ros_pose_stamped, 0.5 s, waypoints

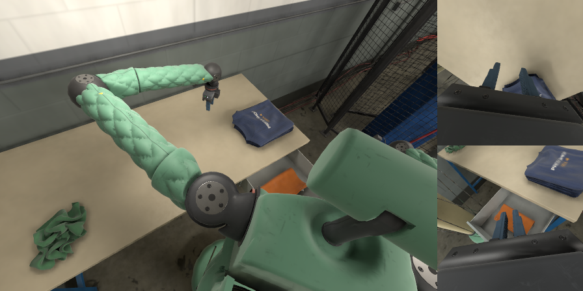R 611 -254 1057, -12 81 -58, 99 15 0, 12. L 660 464 1052, 1 0 -100, 100 1 1, 42. Base. Camera -97 210 1828, 56 13 -82, 34 -94 9
right_pose: {position: {x: 0.6110, y: -0.2544, z: 1.0571}, orientation: {x: -0.581, y: -0.672, z: -0.299, w: 0.348}}
right_gripper: {position: 0.0123}
left_pose: {position: {x: 0.6599, y: 0.4642, z: 1.0517}, orientation: {x: 0.705, y: 0.710, z: 0.001, w: 0.003}}
left_gripper: {position: 0.0423}
base: {forward: 0.0000, left: 0.0000, turn_left: 0.000}

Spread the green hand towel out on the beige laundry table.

right_pose: {position: {x: 0.6111, y: -0.2551, z: 1.0569}, orientation: {x: -0.581, y: -0.672, z: -0.299, w: 0.348}}
left_pose: {position: {x: 0.6600, y: 0.4635, z: 1.0521}, orientation: {x: 0.705, y: 0.710, z: 0.001, w: 0.003}}
base: {forward: 0.0000, left: 0.0000, turn_left: 0.083}
